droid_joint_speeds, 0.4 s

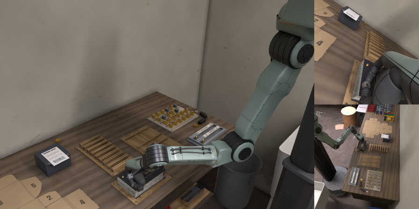R joints -77 16 88 -36 -95 74, 314 490 49, 0 1 -100, 100 -5 0, 5, tips 22 38 128, 25 71 131, 9 54 77, -13 51 67. Torso joints 756. Base. Camera -426 928 899, 71 -51 -48, -57 -82 3

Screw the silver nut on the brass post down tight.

[-0.03, 0.37, -0.58, -0.01, -0.56, 1.09, 1.00, 0.000, 0.000, 0.000, 0.000, 0.000, 0.000, 0.000, 0.000, 0.000, 0.000, 0.000, 0.000, 0.000, 0.000, 0.000, 0.000]
